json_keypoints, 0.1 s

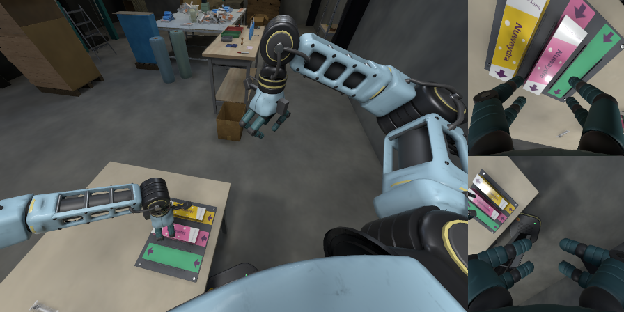R 418 -223 1261, -1 0 -100, 27 -96 0, 34, tips 19 -25 109, 19 25 110, -19 25 109, -19 -25 109. L 372 146 965, 0 18 -98, -100 2 1, 67, tips 19 41 131, 19 -42 132, -19 -41 131, -19 42 131. Base. Head -20 50. Camera 126 -27 1568, 60 -22 -77, -34 -94 0
{"right": {"points": [419.0, -222.8, 1380.8, 411.1, -196.7, 1260.9, 425.6, -248.3, 1260.7], "thumb": [18.7, -25.1, 109.4], "index": [18.6, 24.7, 109.6], "middle": [-18.6, 25.2, 109.4], "ring": [-18.6, -25.1, 109.3]}, "left": {"points": [372.6, 124.6, 1083.1, 328.9, 147.2, 965.3, 415.7, 145.7, 964.8], "thumb": [18.6, 41.4, 131.0], "index": [18.6, -41.5, 131.5], "middle": [-18.6, -41.2, 131.3], "ring": [-18.6, 41.8, 131.4]}, "base": [0.0, 0.0, 0.000], "head": [-0.351, 0.878]}

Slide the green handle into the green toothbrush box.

{"right": {"points": [418.7, -222.6, 1380.9, 410.8, -196.4, 1261.0, 425.4, -248.4, 1260.9], "thumb": [18.7, -25.1, 109.1], "index": [18.6, 25.2, 109.4], "middle": [-18.6, 25.8, 109.4], "ring": [-18.6, -25.9, 109.4]}, "left": {"points": [385.3, 134.4, 1109.9, 336.8, 134.8, 991.8, 416.0, 170.9, 991.5], "thumb": [18.6, 41.6, 131.0], "index": [18.6, -41.9, 131.5], "middle": [-18.6, -41.5, 131.3], "ring": [-18.6, 42.1, 131.4]}, "base": [0.0, -0.1, 0.000], "head": [-0.349, 0.877]}
